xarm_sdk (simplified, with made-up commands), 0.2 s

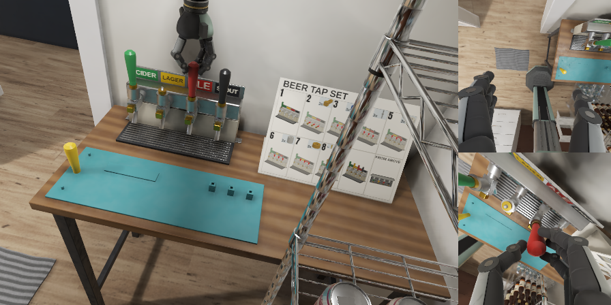R 646 -364 285, -1 0 -100, 65 -76 -1, 30, tips 0 -22 145, 23 14 145, 0 26 148, -23 14 145. L 537 144 543, 0 0 -100, 0 -100 0, 126, tips 0 76 145, 23 -74 147, 0 -74 147, -23 -74 147. Base. Camera -111 -552 671, 75 5 -66, 17 -98 12
right.set_servo_cartesian([646.0, -363.7, 285.1, -179.3, 0.4, 40.2])
right.set_gripper_position(202)
right.move_thumb(0.0, -21.6, 145.0)
right.move_index(23.0, 14.3, 144.7)
right.move_middle(0.0, 26.1, 148.0)
right.move_ring(-23.0, 13.8, 144.7)
left.set_servo_cartesian([536.5, 144.5, 543.0, -179.9, 0.1, 0.0])
left.set_gripper_position(850)
left.move_thumb(0.0, 75.7, 144.9)
left.move_index(23.0, -74.0, 146.6)
left.move_middle(0.0, -74.0, 146.6)
left.move_ring(-23.0, -74.0, 146.6)
base.move(0.0, 0.0, 0.0)

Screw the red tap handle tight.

right.set_servo_cartesian([646.3, -364.7, 285.4, -179.2, 0.4, 54.9])
right.set_gripper_position(248)
right.move_thumb(0.0, -26.6, 145.0)
right.move_index(23.0, 20.8, 145.2)
right.move_middle(0.0, 30.1, 147.0)
right.move_ring(-23.0, 20.2, 145.2)
left.set_servo_cartesian([536.7, 144.4, 543.0, -179.9, 0.2, 0.0])
base.move(0.1, 0.0, 0.0)
